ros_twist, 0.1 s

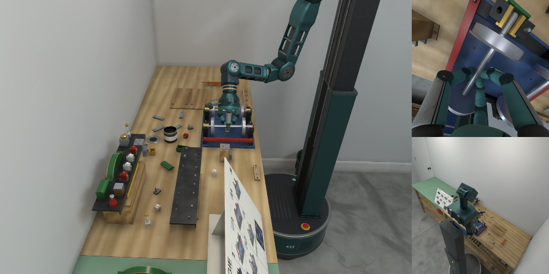R 387 219 69, -1 0 -100, 0 -100 0, 5, tips 0 -19 153, 6 3 152, -6 3 152. Base. Camera 430 1420 854, 4 -81 -58, -100 -5 1

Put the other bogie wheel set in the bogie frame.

twist: {linear: {x: -0.001, y: 0.001, z: -0.006}, angular: {x: 0.00, y: 0.00, z: 0.00}}
gripper: {position: 0.000}
thumb: {thumb_x: 0.000, thumb_y: 0.000, thumb_z: 0.000}
index: {index_x: 0.000, index_y: 0.000, index_z: 0.000}
middle: {middle_x: 0.000, middle_y: 0.000, middle_z: 0.000}
cmd_vel: {linear: {x: 0.000, y: 0.000}, angular: {z: 0.00}}
